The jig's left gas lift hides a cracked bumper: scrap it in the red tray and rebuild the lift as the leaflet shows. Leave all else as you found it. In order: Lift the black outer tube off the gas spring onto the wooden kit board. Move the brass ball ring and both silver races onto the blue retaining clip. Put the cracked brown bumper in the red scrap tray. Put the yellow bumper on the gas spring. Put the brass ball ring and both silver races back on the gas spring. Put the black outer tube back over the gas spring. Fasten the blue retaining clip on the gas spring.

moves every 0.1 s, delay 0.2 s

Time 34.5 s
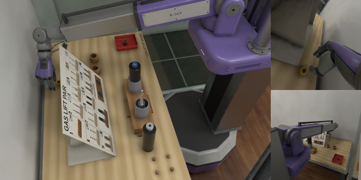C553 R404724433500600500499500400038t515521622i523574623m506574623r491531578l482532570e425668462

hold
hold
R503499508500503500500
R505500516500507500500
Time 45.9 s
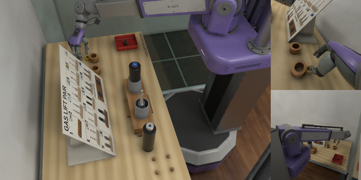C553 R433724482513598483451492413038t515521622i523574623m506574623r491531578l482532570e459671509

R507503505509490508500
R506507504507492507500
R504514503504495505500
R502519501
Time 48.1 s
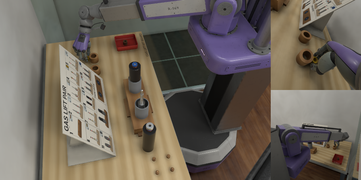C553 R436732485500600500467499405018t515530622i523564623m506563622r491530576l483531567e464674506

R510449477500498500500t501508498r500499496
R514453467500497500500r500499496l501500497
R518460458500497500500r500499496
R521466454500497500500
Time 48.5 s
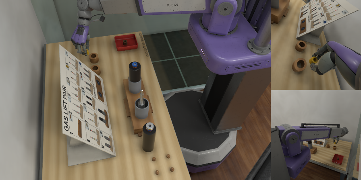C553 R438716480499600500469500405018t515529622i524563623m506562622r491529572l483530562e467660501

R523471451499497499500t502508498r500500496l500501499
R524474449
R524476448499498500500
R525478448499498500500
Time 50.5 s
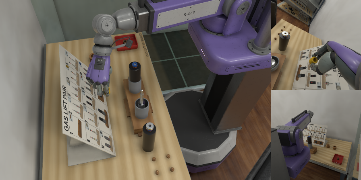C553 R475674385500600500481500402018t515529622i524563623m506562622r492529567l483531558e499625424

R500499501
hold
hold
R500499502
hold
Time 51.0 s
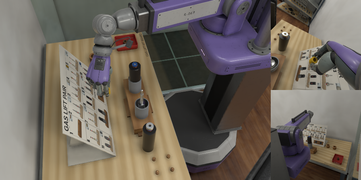C553 R474675385500600500481500402018t516529622i524563623m506561622r492529566l483531558e499626424

hold
hold
Rt500508498 B496500500
B485500500
B469500500
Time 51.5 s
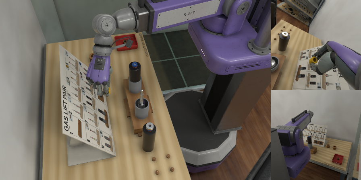C553 R474674385500600500481500402018t516529622i524563623m506561622r492529566l483531558e499626424

B456500500
B448500500
B446500500
B451500500
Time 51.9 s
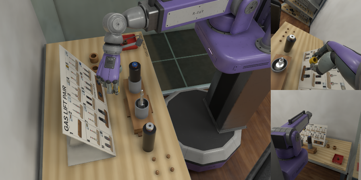C553 R486674388500600500481500402018t515529622i523563623m506561622r492529566l483531558e511625427

B462500500
B476500501
hold
hold
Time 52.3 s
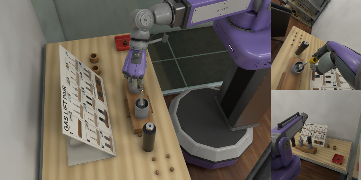C553 R505674391500600500481500402018t515529622i523563623m506561622r492529566l483531558e530626431

hold
hold
hold
hold
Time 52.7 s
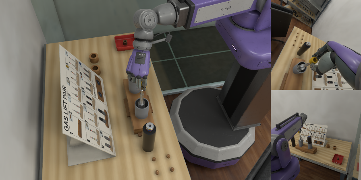C553 R508675392500600500481500402018t515529622i523563623m506561622r492529566l483531558e533626431

hold
R499505502
R497510502
R497516502
R499519501
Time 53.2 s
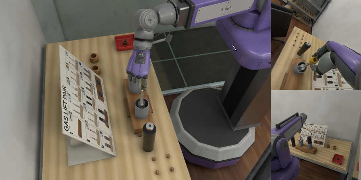C553 R508675392500600500481500402018t515529622i523563623m506561622r492529566l483531558e532626431

R500518501
R501514501
R501508501
hold
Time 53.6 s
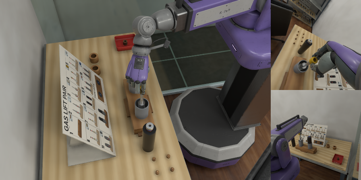C553 R507682392500600500481500402018t515529622i523563623m506561622r492529566l483531558e532632431

hold
R500499501t502508498m501500500
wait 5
R501499501
hold
hold
hold
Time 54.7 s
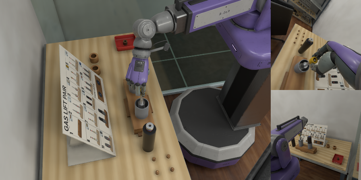C553 R507685392500600500481500402018t515529622i523563623m507562622r492529566l483531558e532634431

R500500502
R500501502
R500502501
R500502501
R500503501
R500503501
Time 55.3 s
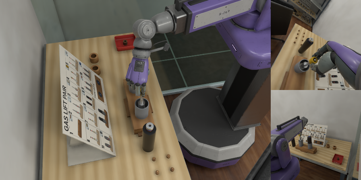C553 R507685392500600500481500402018t515529622i523563623m507562622r492529566l483531558e532634431

R501502501
hold
hold
R500499501
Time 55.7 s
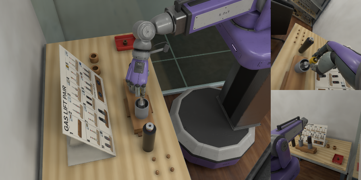C553 R507687392500600500481500402018t515529622i523563623m507562622r492529566l483531558e532635431

hold
R500501501
R501507501
R501515501
R500525501
R500531501
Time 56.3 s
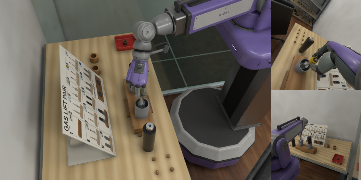C553 R507687392500600500481500402018t515529622i523563623m507562622r492529566l483531558e532636431

R500526501
R501517501t502508498m499498500
R501507501
R501502501
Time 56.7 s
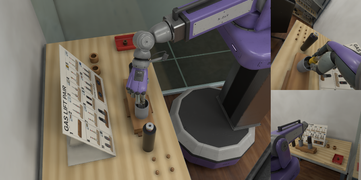C553 R507699392500600500481500402018t515529622i523563623m507562622r492529566l483531558e531645431

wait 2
Rt501504499i500497500m500499500r500500499
Rt501500500i501500500m500501500r500500499l501500500
Rt500499500i500501500r499500500l500500499
Rr499500500l499500500
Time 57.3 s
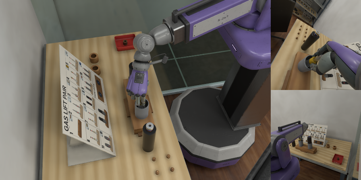C553 R507701392500600500481500402020t515528622i524563623m506562623r492529566l483531558e531647431

Rt500499500i499501500m500501500r500500499l500500501
Rt500499500i500502500m500502500r501500500
Rt500495500i500507500m500506500
R500498501t500493500i500510500m500510500r500500503l500500505
R500493501t500493500i500510500m500510500r499501505l500499506
R500485501i500505499r499501506l500501506
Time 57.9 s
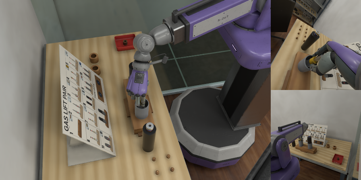C553 R507701392500600500481500402027t515525622i524568624m506566623r492529567l483531558e531647431

R500471501t500499499r499502505l500500503
R500460501r500501503l500501502
R501454501m500501500r500501503l500501502
R501453499l500501502
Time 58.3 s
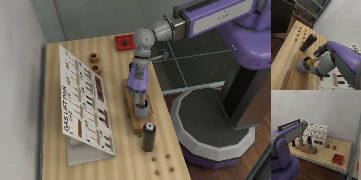C553 R507693392500600500481500402040t515520622i524575623m506574623r491531573l482531564e531642431

R502456491r500500503l500501506
R504463480
R508475465499500500500l500501502
R510487454l500500501
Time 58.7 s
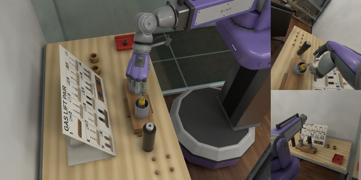C553 R508675390500600500481500402040t515520621i524575623m506575623r492531577l482532568e532628430

R511501450l500500501
R511512451498499500500
R510523457
R508530466498500500500
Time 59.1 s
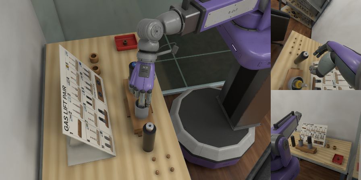C553 R511671374500600500481500402040t515520621i524575623m506575623r492531578l482532570e534623416

R505527480
R503520492
R501511499
hold
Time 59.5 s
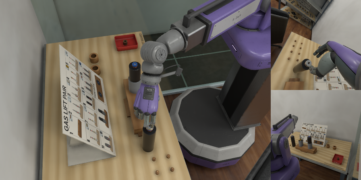C553 R514683360500600498482498402040t515520621i524575623m506575623r492531578l482532570e535632405

hold
hold
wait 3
R500505502i500501500
R500512501t501504500i500499500m500498500r500500499l501500499
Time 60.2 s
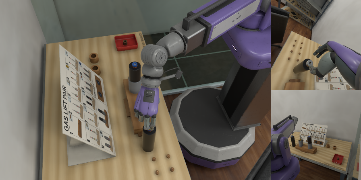C553 R514685359500600498481498402040t515520621i524575623m506575623r492531578l482532570e536634404

R500519501t500500501i500500501m500499500r499500500l500500501
R500521501t500501500i500500501
R500518501t500505500i500497500m500497500r500499497l501500499
R500512501t500500501i500498499m500499500r501500500l501501500
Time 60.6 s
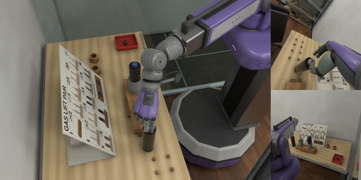C553 R514690359500600498482498402038t515522622i524575623m506574623r491531578l482532570e536638404

Rt500499500
Rm500501500r500501501
Rl500500501
hold
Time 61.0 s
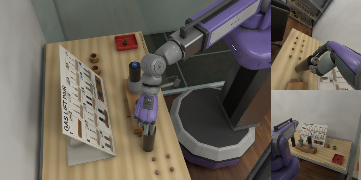C553 R514695359500600498481498402036t515522622i524573623m506573623r492531578l482532570e535643404

hold
Rt500503500i500498500m500497500
Rt500507500i500495500m500496500
Rt500505500i500492500m500496500
Rt500504500m500496500
Rt500503500i500497500m500496500
Rt500503500i500498500m500496500
